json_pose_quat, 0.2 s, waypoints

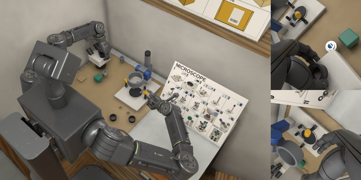R 504 -65 188, 17 98 7, 20 4 -98, 52, tips 13 7 104, 20 71 105, 5 72 105, -8 33 55, -18 33 50. L 593 373 128, 0 33 -94, 2 94 33, 35, tips 13 -16 104, 20 -64 105, 5 -64 105, -8 -34 49, -18 -33 45. Base. Camera -184 -555 1278, 48 40 -78, 64 -77 0
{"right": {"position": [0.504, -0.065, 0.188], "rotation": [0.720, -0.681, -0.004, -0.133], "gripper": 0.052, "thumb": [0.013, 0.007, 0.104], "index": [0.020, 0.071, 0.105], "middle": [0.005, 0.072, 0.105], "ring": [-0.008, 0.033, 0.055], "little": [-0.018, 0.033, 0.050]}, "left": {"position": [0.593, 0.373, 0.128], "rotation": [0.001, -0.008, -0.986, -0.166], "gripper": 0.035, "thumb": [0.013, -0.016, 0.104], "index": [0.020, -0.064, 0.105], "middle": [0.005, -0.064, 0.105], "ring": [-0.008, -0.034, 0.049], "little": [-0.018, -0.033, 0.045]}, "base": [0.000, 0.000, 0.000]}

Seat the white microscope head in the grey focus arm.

{"right": {"position": [0.503, -0.065, 0.189], "rotation": [0.721, -0.680, -0.004, -0.133], "little": [-0.018, 0.033, 0.049]}, "left": {"position": [0.592, 0.372, 0.146], "rotation": [0.001, -0.008, -0.985, -0.170], "gripper": 0.021, "thumb": [0.015, -0.047, 0.094], "index": [0.018, -0.047, 0.101], "middle": [0.004, -0.047, 0.099], "ring": [-0.008, -0.034, 0.048], "little": [-0.018, -0.034, 0.043]}}
